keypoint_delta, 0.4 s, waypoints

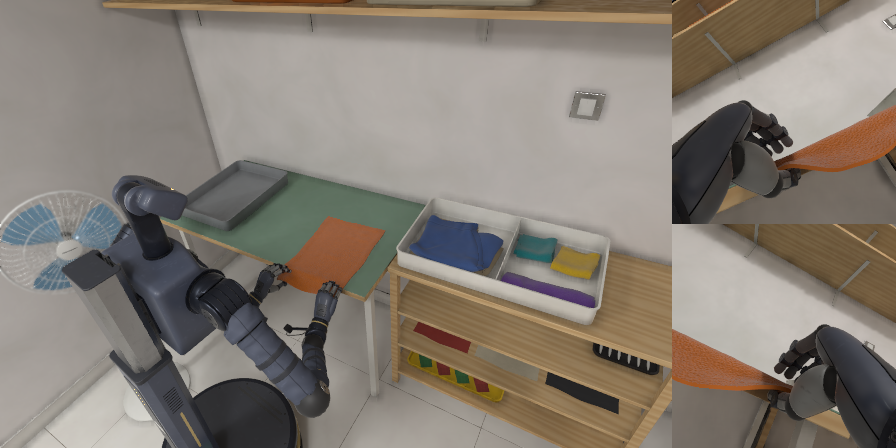R -126 1116 1092, 29 29 91, 16 -95 25, 19, tips 15 28 124, 21 62 126, 4 63 125, -13 59 122, -28 64 109. L -290 1118 1182, 70 29 65, -16 95 -26, 25, tips 15 -25 124, 21 -66 125, 4 -65 125, -13 -65 122, -28 -68 109. Base. Camera 1880, -6 60 80, 100 9 0

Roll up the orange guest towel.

R500496500500495501496522496t500506500i500491500m500491500r500491500l500492500 L499496499501493501497520496t500493500i500508500m500508500r500510500l501509500 B500500500
